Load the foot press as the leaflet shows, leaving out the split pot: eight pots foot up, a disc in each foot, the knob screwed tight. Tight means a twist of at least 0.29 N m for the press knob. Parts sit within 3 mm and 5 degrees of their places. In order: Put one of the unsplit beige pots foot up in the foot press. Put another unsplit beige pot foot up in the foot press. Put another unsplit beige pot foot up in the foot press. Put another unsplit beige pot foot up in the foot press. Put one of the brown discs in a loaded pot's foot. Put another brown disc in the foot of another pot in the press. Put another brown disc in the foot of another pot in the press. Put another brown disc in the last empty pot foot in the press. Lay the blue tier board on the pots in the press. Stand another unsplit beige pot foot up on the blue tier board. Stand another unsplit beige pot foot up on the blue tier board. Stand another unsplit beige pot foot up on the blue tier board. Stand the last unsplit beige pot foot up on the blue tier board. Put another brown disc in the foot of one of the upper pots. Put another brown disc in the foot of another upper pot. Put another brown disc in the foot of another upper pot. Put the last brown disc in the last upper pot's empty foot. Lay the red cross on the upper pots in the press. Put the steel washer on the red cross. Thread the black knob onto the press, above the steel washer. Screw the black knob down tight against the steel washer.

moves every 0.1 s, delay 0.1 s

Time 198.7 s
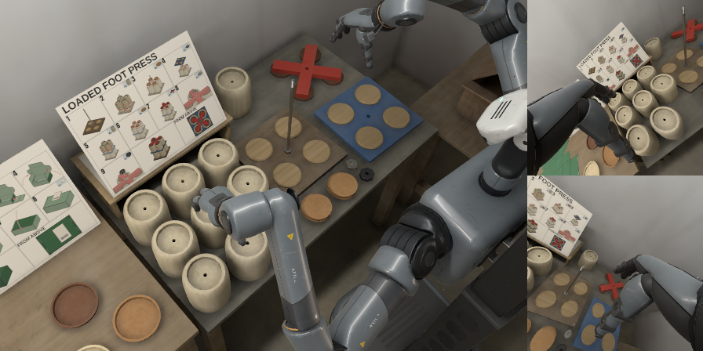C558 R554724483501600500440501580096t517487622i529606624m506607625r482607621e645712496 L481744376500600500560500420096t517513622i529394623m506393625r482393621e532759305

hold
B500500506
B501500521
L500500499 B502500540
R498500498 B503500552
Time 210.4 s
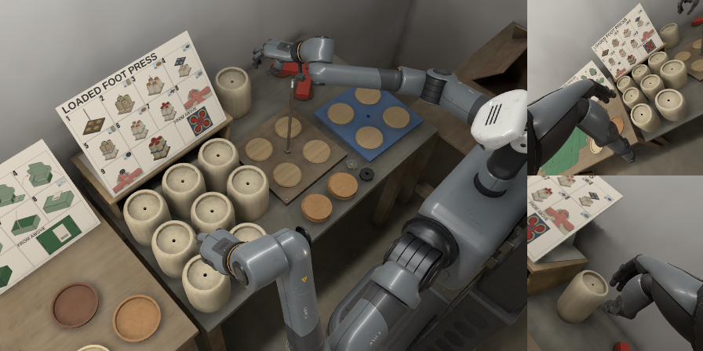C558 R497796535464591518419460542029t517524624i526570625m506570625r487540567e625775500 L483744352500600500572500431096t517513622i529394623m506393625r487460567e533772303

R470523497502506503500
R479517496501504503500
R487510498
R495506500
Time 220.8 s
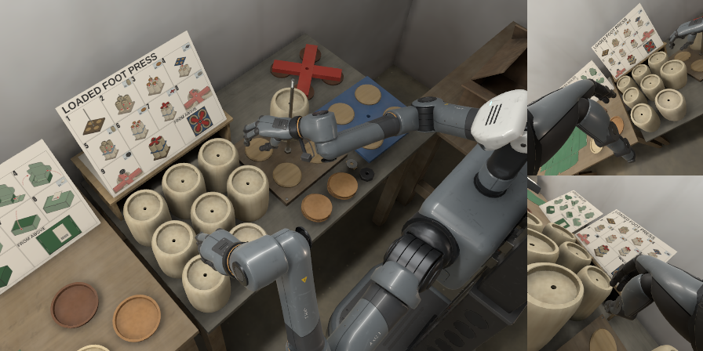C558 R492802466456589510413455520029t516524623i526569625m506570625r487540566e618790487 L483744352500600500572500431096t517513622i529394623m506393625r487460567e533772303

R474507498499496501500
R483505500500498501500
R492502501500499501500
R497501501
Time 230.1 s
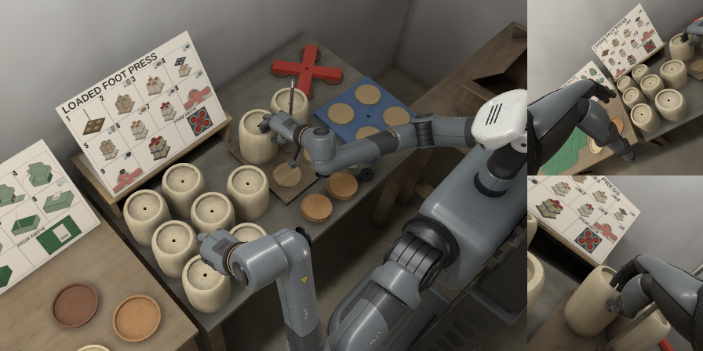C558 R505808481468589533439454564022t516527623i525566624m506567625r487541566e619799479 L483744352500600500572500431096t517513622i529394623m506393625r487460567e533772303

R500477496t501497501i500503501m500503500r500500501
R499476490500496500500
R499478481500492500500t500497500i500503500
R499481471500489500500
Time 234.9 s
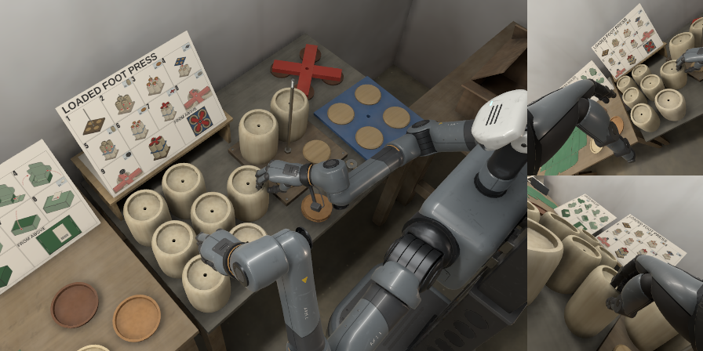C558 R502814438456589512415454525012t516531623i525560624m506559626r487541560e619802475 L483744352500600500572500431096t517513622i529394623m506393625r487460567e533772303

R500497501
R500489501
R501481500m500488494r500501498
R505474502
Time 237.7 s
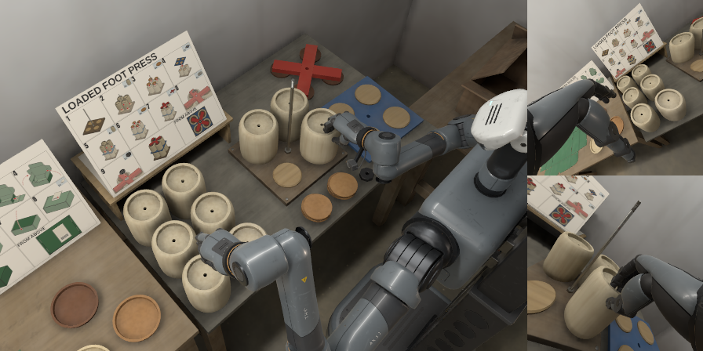C558 R551805479473589536447455572012t517530623i525560624m506557626r486542556e652806484 L483744352500600500572500431096t517513622i529394623m506393625r487460567e533772303

R499506498
R500506499
R500505500
R501504500
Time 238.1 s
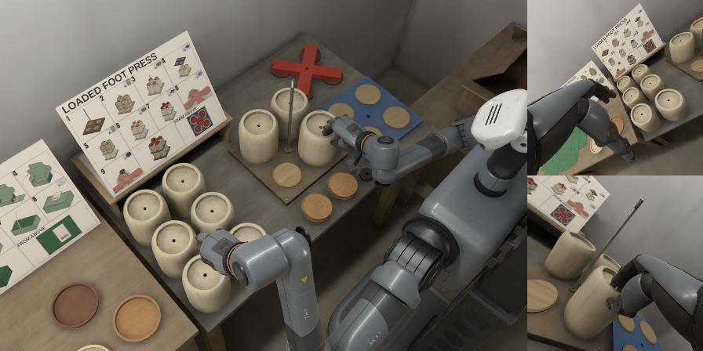C558 R550809479472589537448454572012t517530623i525560624m506557626r486542556e653806483 L483744352500600500572500431096t517513622i529394623m506393625r487460567e533772303

R501502500
R500501500t501514496i499492497m500492496
R500501500500500500500t500505499i500497499m500497499
Rt500499500i500501500m500501500
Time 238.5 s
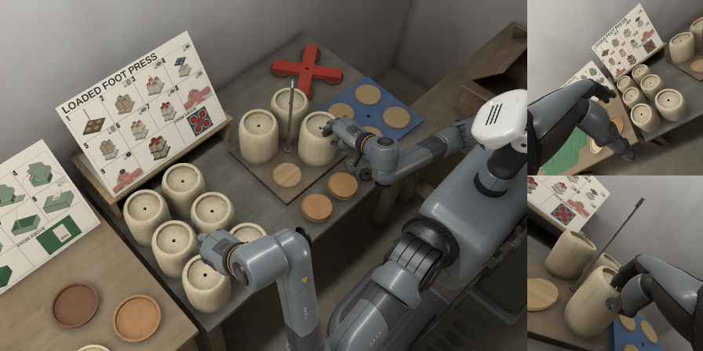C558 R550809479472588537448453571012t517530623i525560624m506558626r486542556e653807483 L483744352500600500572500431096t517513622i529394623m506393625r487460567e533772303

Rt500498500i500501500m500501500
Rt500498500i500501500m500501500
Rt500497500i500502500m500501499
Rt500497500i500503500m500503499
Rt500497500
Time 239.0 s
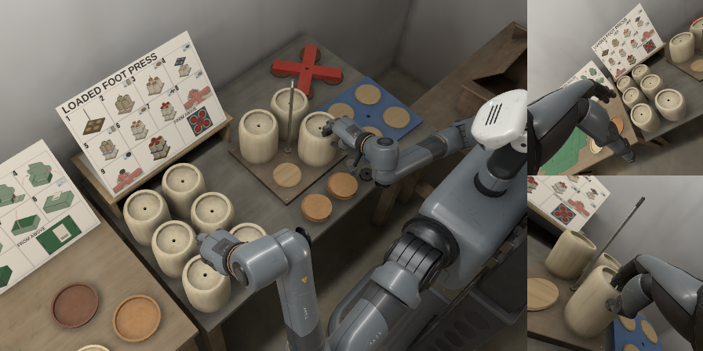C558 R550810479472588537448453572018t516528623i525563625m506561626r486542556e653807483 L483744352500600500572500431096t517513622i529394623m506393625r487460567e533772303

Rt500499500i500501500
Rt500502500m500503500r500499503
Rm500504499r500499505
Ri500501500r500499505
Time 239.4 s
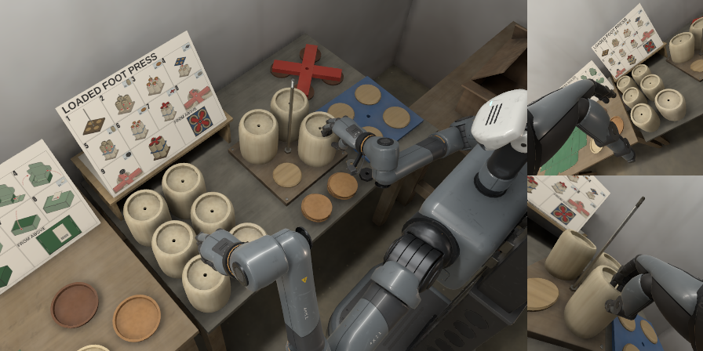C558 R550810479472588537448453572022t516526623i525565625m506564625r487542558e653807483 L483744352500600500572500431096t517513622i529394623m506393625r487460567e533772303

Rm500501500r500499506
R500500500r500499505
Rr500499504
hold
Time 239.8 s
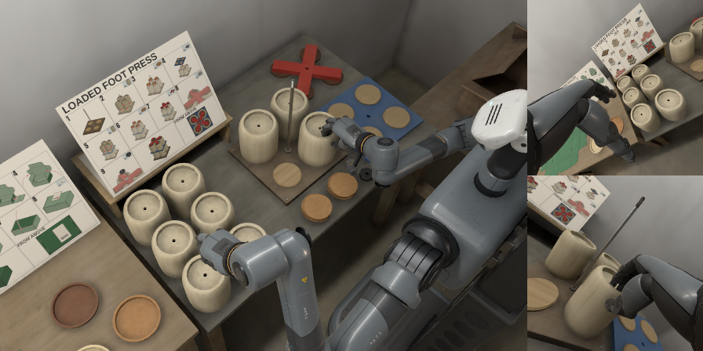C558 R550810479472588537448453572022t517527623i525566625m506566625r487540565e653807483 L483744352500600500572500431096t517513622i529394623m506393625r487460567e533772303

R501501500499500500500r500500501
R501502500498500499500t500502501i500497500m500496500
Rt500504501i500495500m500494500
Rt500504500i500495500m500494499
Rt500501500i499495500m500493499
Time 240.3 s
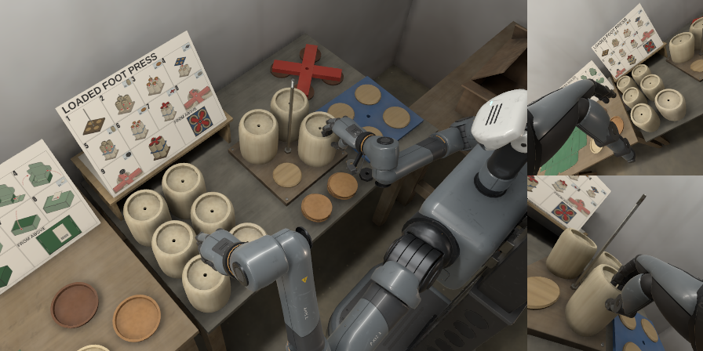C558 R551810479473589536448455572019t517529624i525564625m506564625r487540566e654807483 L483744352500600500572500431096t517513622i529394623m506393625r487460567e533772303

Ri500500499m500493499
Rt501507499i500497499m500497499
Rt502515496i500494498m500494497r500500498
Rt502522493i499490497m500491495r500500497
Rt502522492i499489496m500489494
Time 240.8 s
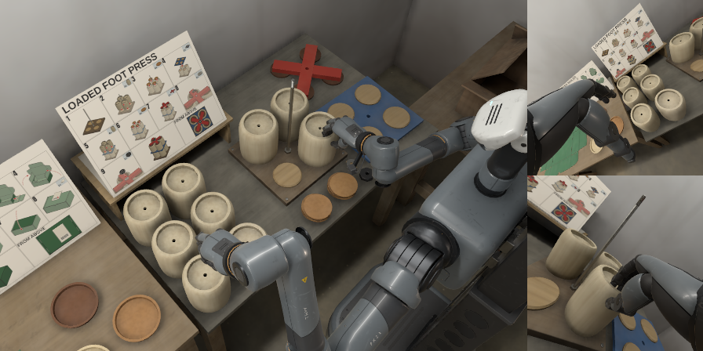C558 R551810479473589536448455572015t517530624i525562625m506562626r487540566e653807483 L483744352500600500572500431096t517513622i529394623m506393625r487460567e533772303

Ri499488496m500489495r500500497
Rt503520493r500500497
hold
Rr500500497
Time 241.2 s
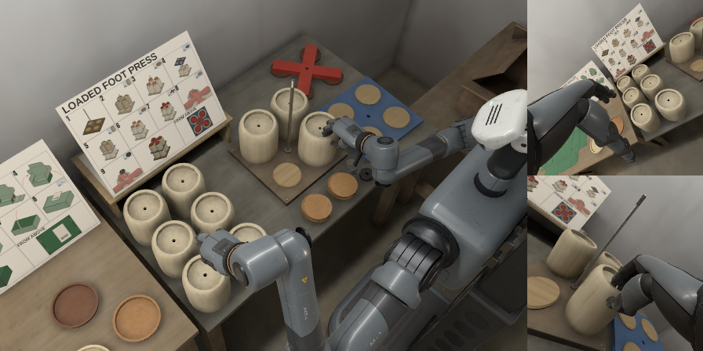C558 R551810478473589536448455572013t516532623i525562625m506561625r487540562e653807483 L483744352500600500572500431096t517513622i529394623m506393625r487460567e533772303

hold
R501499501
R501497501r500501498
R501497501
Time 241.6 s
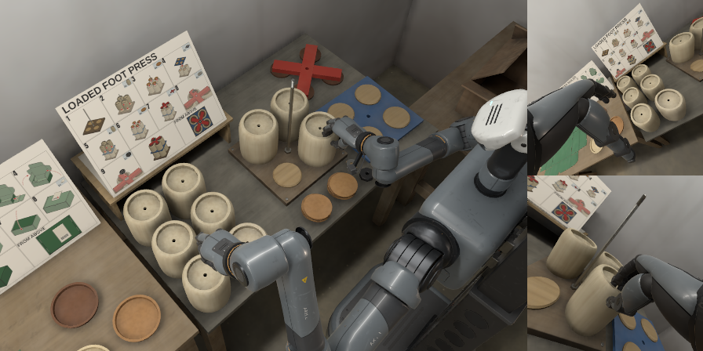C558 R551810479473589536447455572013t516532623i525562625m506561625r487540559e653807483 L483744352500600500572500431096t517513622i529394623m506393625r487460567e533772303

R501497501
Rr500501499
hold
hold
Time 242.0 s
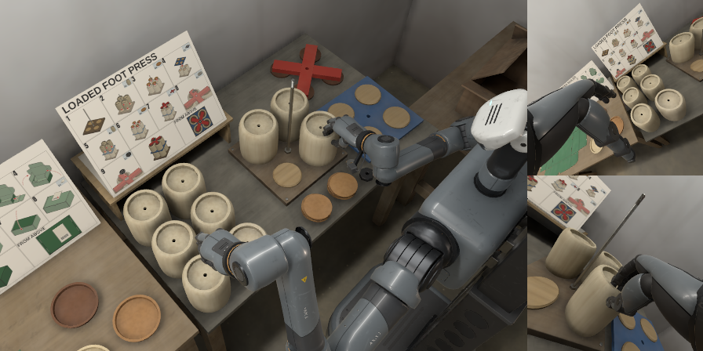C558 R551809479473590535447456573013t516532623i525562625m506561625r487541557e654807483 L483744352500600500572500431096t517513622i529394623m506393625r487460567e533772303

R500500499
R500501498501500501500
hold
Rt502515495i499491497m500492496r500501500
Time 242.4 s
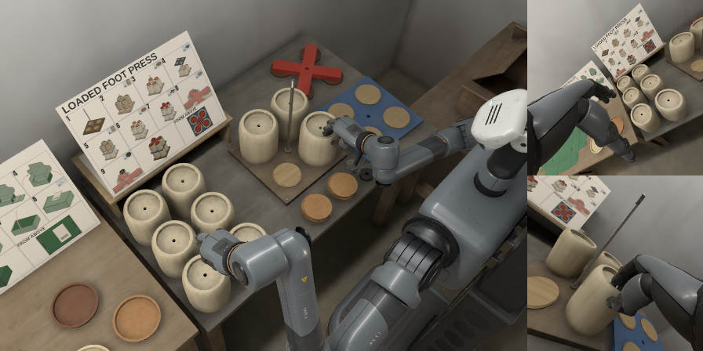C558 R551810479473589536448455572013t516532623i525562625m506561625r487542557e654807483 L483744352500600500572500431096t517513622i529394623m506393625r487460567e533772303

Rt501505499i500497499m500497499
Rt500499500i500501500m500501500r500499500
Rt500499500i500501500r500499500
Rt500499500i500502500m500502500
Rt500498500i500502500m500502500
Rt500497500i500503500m500503500
hold
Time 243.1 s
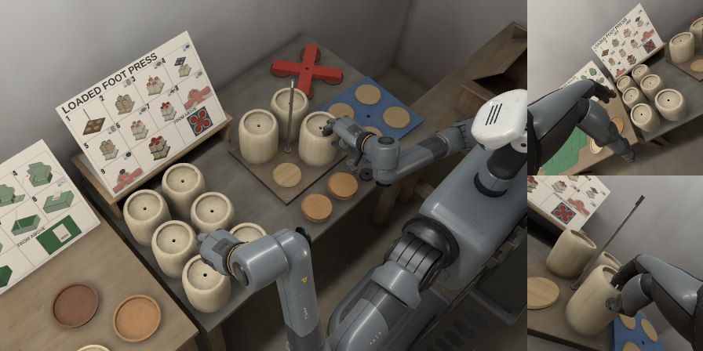C558 R551810479472589536448455572018t516529624i525565625m506564625r487542557e654807483 L483744352500600500572500431096t517513622i529394623m506393625r487460567e533772303

Rt500499500i500501500r500499503
Rr500499505
Rm500500499r500499505
Rr500499506
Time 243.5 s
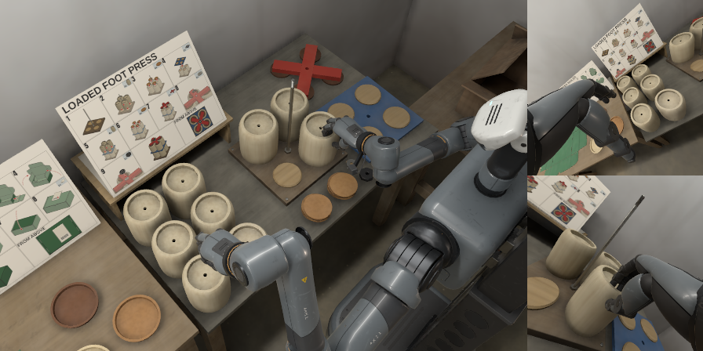C558 R551810479472589536448454572022t516527624i525567625m506566625r487541560e654807483 L483744352500600500572500431096t517513622i529394623m506393625r487460567e533772303

Rr500500505
Rt501500500
hold
R500499500 Lt500497501i500502501m500503500
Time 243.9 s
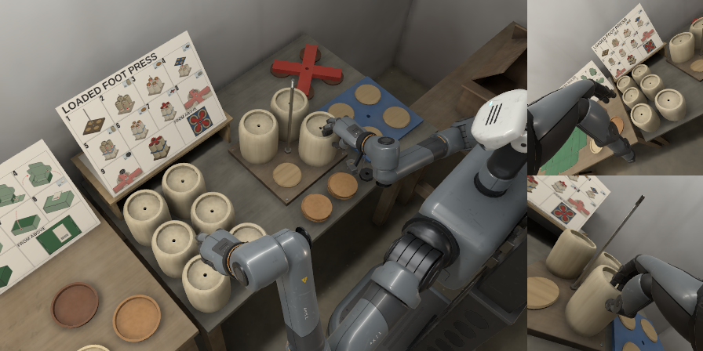C558 R551810479473589536448455572022t517527624i525567625m506566624r487540566e654807483 L483744352500600500572500431096t517513622i529394623m506393625r487460567e533772303

R500492500 L499504501501501501500t500492502i499508501m500508500
R500483500 L498508501502502501500t500488502i499511501m500512500e507505496
R499477502500498500500 L497512501502503501500t500490501i499511500m500512500e512506492
R497473506500496499500 L496516501503504502500t500489500i499511500m500512500e515507491
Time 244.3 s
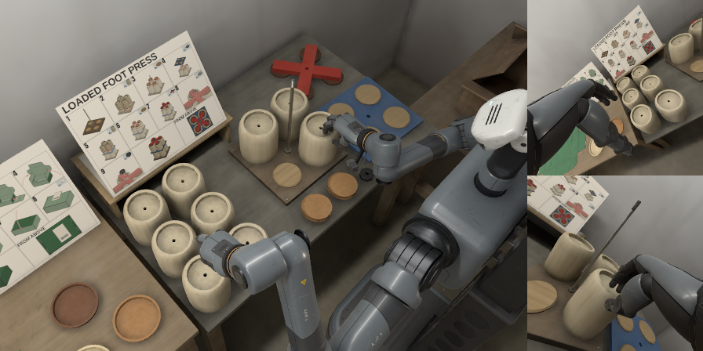C558 R551805479472589536447455572022t517527624i525567625m506566624r487541566e652807483 L483746352499600502571502430083t517503624i528404625m506403625r487460567e534773303

R496471514499492497500 L496520502504505502500t500491500i499512500m500512500e518511491
R495470523498488496500 L495523503505506502500t500490500i499512500m500512500e521511490
R498474533498486496500 L493526504505508503500t500489500i499512500m500512500e522513491
R503480541498484496500 L493529503506508504500t500491500i499512500m500512500e520519497
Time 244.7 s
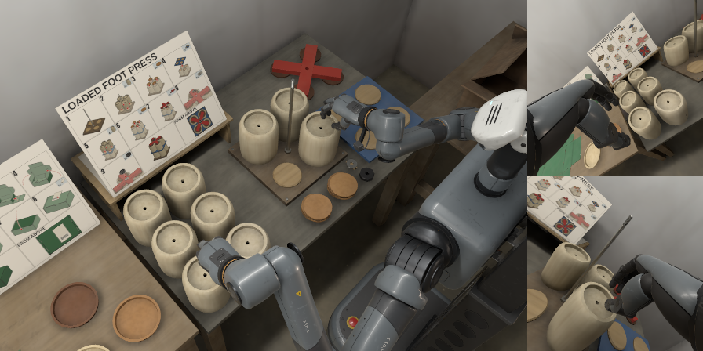C558 R549793486472591530436459565022t517527624i525567625m506566624r487541566e651802488 L480755353496600508565508424057t517491624i527419625m506418625r487460567e542777299

R509489548498483496500 L493531503507508504500t500491500i499507500m500510500
R514496551498482496500 L492531503506508504500t500491500i499506500m500505500
R521501550498482496500e549475507 L492531503506508503500t500499500i500503500
R529504546498482496500e550472503 L492531503506508503500t501488497i499509498m500508498r500500498
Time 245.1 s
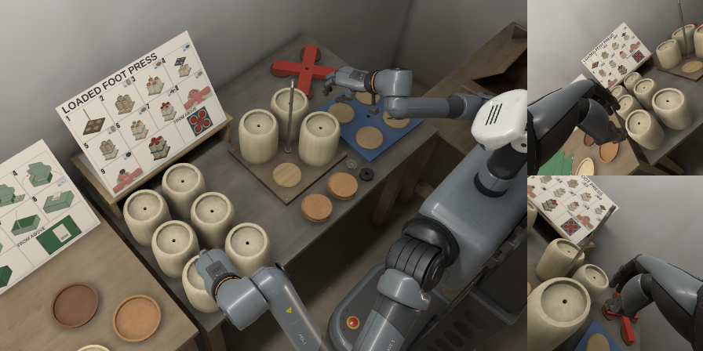C558 R553789506472594520419465547022t517527624i525567625m506566624r487541566e665793495 L477769355492598517554519418035t517480624i526429625m506429625r487460567e549786299

R538507537498483496500 L492530503506509504500t500496500i500501500m500501500r500500501
R545509528498483496500 L492530503506509504500t500490498i500503499m500504499r500500499
R549510520498482495500 L492531503507508503500t499502501i500496501m500497501r500500501
R551510513497482495500e540475485 L492532503507508503500
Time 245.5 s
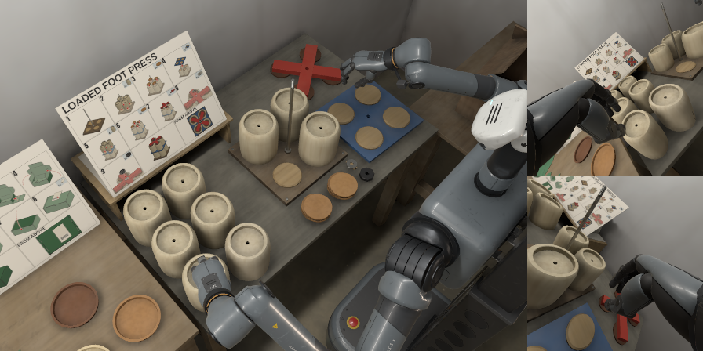C558 R570792521473596511407471525022t517527624i525567625m506566624r487541566e687781494 L473782357490596528542529414023t517473623i525433624m506433624r487460566e554794303

R552511509497482495500e533485482 L492531503506508504500
R552512507497482494500e525494482 L491529503505508504500
R547510505498483495500 L492527503505507503500
R540509503498486496500 L494524502505506502500
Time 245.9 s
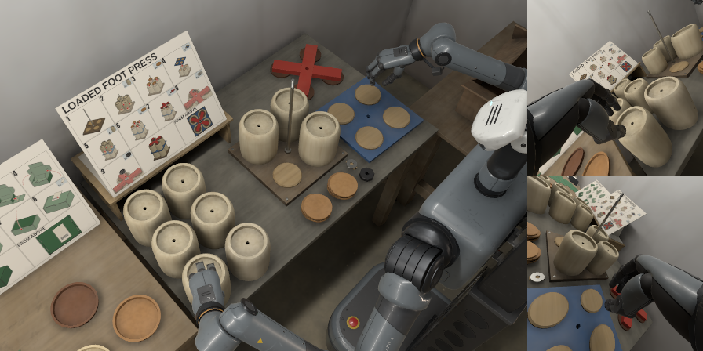C558 R592797525478597502402478500022t517527624i525567625m506566624r487541566e702774487 L469795359489592537529539413029t517476624i526430625m506430625r487460567e556801308

R531508502498490496500 L495520502504505502500
R521506501498493496500 L495516501503504502500
R511504500498496497500 L496512501502503501500
R504502500 L498508501
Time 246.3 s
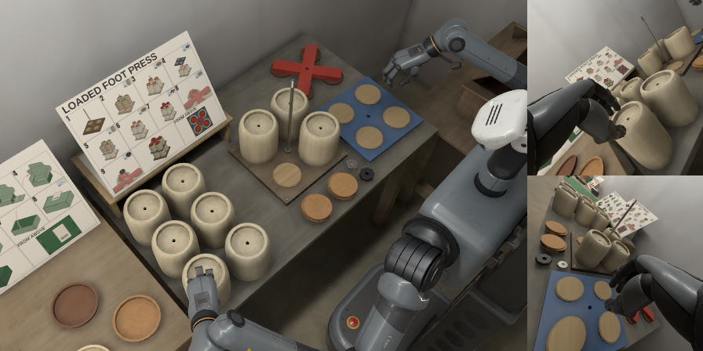C558 R604799526482598498403481487022t517527624i525567625m506566624r487541566e706775483 L467803360490589544522545413030t517476624i526430625m506430625r487460567e556804311

L499504501500501501500
hold
L500500500500500500500
hold
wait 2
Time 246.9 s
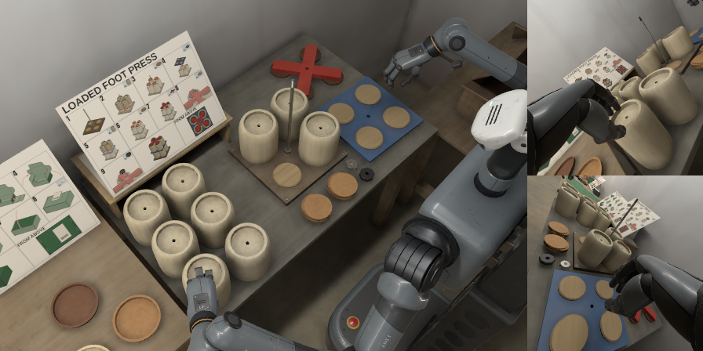C558 R604800526482598497402482487022t517527624i525567625m506566624r487541566e706775483 L467805360490589544521545413030t517476624i526430625m506430625r487460567e556804312

L500508500
L500516500
L500519500
L500518500
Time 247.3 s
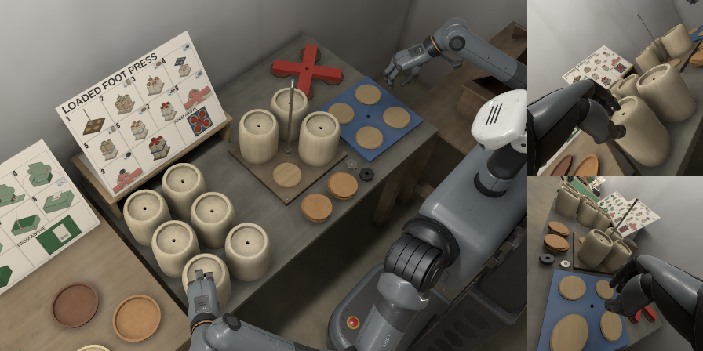C558 R604800526483598497402482487022t517527624i525567625m506566624r487541566e706775483 L467809360490589544521545413030t517476624i526430625m506430625r487460567e557805312

L500515500
L500512500
L501507500
hold
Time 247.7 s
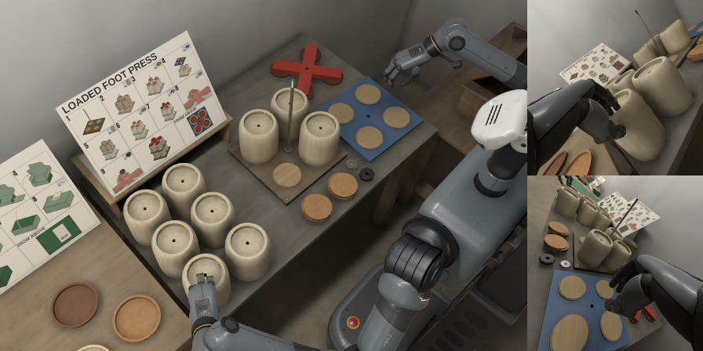C558 R604800526483598497402482487022t517527624i525567625m506566624r487541566e706775483 L467815360490589544521545413030t517476624i526430625m506430625r487460567e558806314

hold
Lt500496500i500503500m500503500
Lt500494500i499505500m500505500
Lt500494500i499506500m500505500
Lt500495500i499506500m500505500
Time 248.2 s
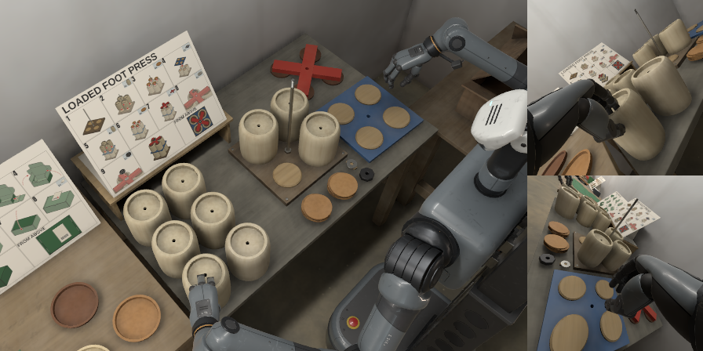C558 R604800526483598497402482487022t517527624i525567625m506566624r487541566e706775483 L467816360490589544521545413022t517472624i525434625m506434625r487460567e559807314

Lt500495500i499506500m500505500
Lt501496499i500503499m500502499
Lt501489497i500505498m500504498r500500498
Lt502482493i499509496m500508496r500500497
Lt502480493i499510497m500509496
Li499511497m500510496r500500497
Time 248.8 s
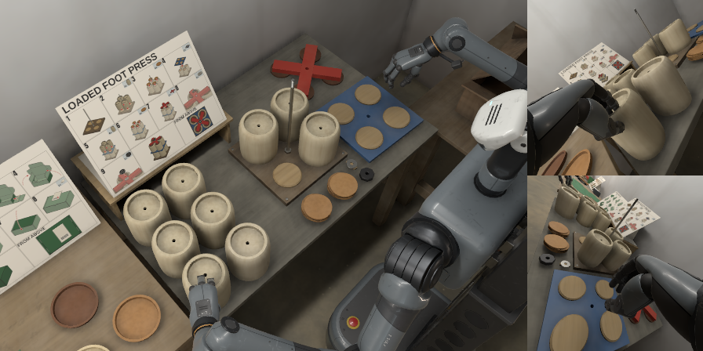C558 R604800526483598497402482487022t517527624i525567625m506566624r487541566e706775483 L467816360490589544521545413015t517468623i525437625m506436625r487460565e558807314

Lr500500497
Lr500500497
Lm500510496r500500497
hold
L500497500i499511496r500499497
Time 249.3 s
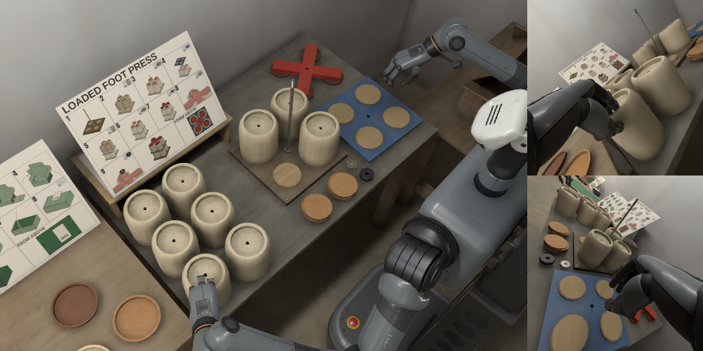C558 R604800526483598497402482487022t517527624i525567625m506566624r487541566e706775483 L467816360490589544521545413014t517468623i525438625m506437624r487460560e558807313

L500493500
L500486500
R501500500 L500479500r500499499
L501473498
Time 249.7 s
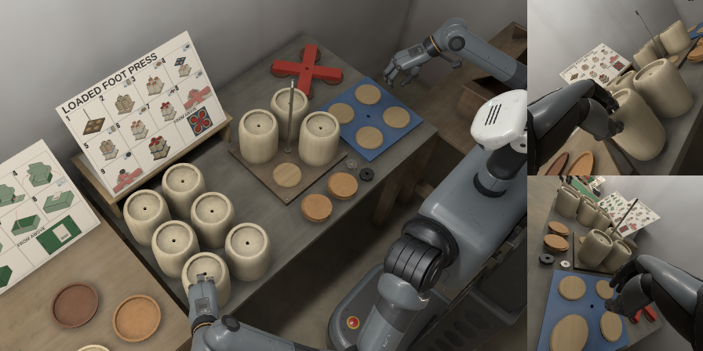C558 R604800526483598497402482487022t517527624i525567625m506566624r487541566e706775483 L467812360490589544521545413014t516468623i525438625m506437625r487459558e558806313

L501469496
L501466496
L501464497
L502458497
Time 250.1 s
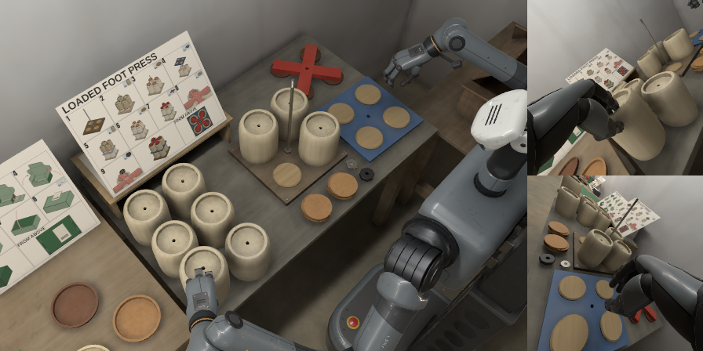C558 R604800526483598497402482487022t517527624i525567625m506566624r487541566e706775483 L467799359490590543521545413014t516468623i525438625m506437625r487458557e555803311

L503451497
L504447498
L504445499501501500500
L504444502501503500500
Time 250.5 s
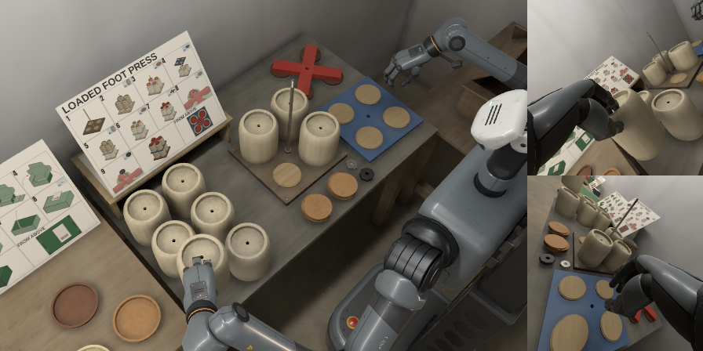C558 R604800526483598497402482487022t517527624i525567625m506566624r487541566e706775483 L468778358490589544521545413014t516468623i525438625m506437625r487458557e548797308

L505445505501505500500
L506448510501505500500
L507452515501505500500
L508463520501504500500
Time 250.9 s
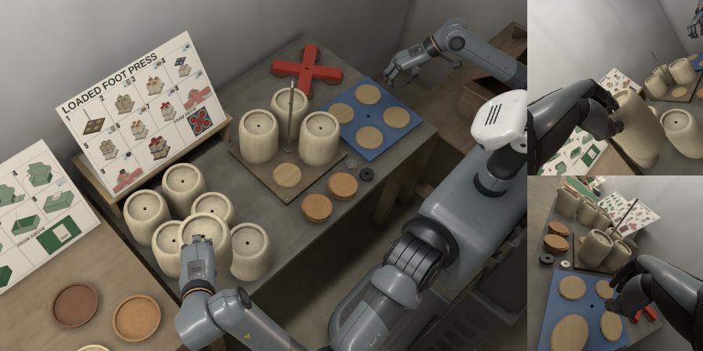C558 R604800526483598497402482487022t517527624i525567625m506566624r487541566e706775483 L470755361493589544515545412014t516468623i525438625m506437625r487458557e538786307

L509474525501504500500e489485501
L510488532501504500500
L512498538501504501500
L514506544501504500500
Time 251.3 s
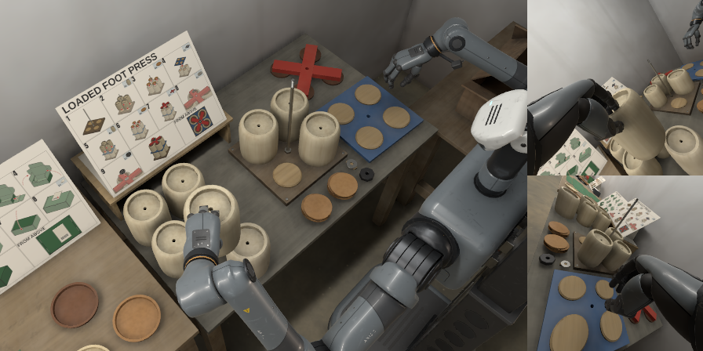C558 R604800526483598497402482487022t517527624i525567625m506566624r487541566e706775483 L474746373496589545509545411014t516468623i525438625m506437625r487458557e532779308

L516511548501505500500
L519515549501505500500
L521518547501505500500
L522520546501505500500e500506504
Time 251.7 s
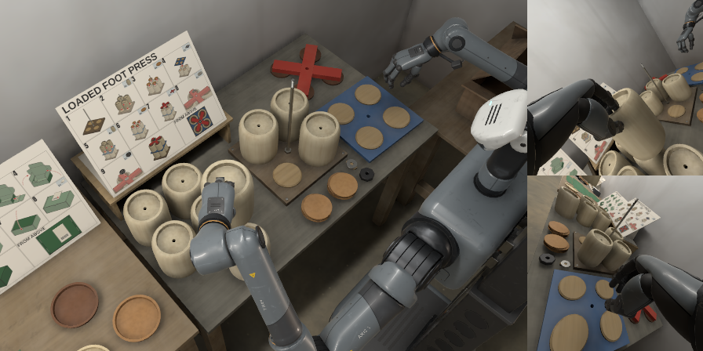C558 R604800526483598497402482487022t517527624i525567625m506566624r487541566e706775483 L481752394499590544503544410014t516468623i525438625m506437625r487458557e530780310

L522522544502505501500
L523524543502505501500
L523526541501506500500
L523528540501506500500
